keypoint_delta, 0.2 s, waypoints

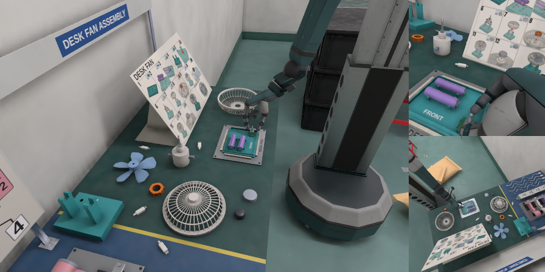R 153 560 738, -13 87 -47, -96 0 27, 10, tips 15 29 125, 15 64 126, 7 43 67. Base. Camera 608, -2 63 78, 100 4 0

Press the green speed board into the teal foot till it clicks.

R500500499496500502504500500t500501500i500500500m499500505 B500500500
